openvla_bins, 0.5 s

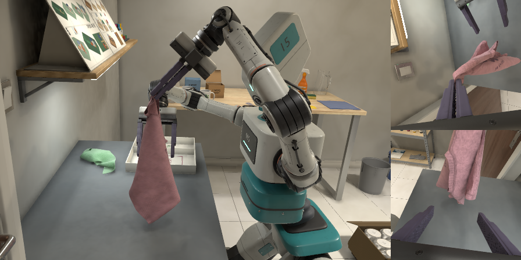R -133 77 1117, 0 90 -43, -100 -3 -6, 100. L -105 -100 899, -71 68 20, 70 65 27, 3. Base. Camera 632, 5 -94 -33

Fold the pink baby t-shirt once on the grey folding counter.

128 128 128 128 128 128 200 128 128 128 128 128 128 7 128 128 128
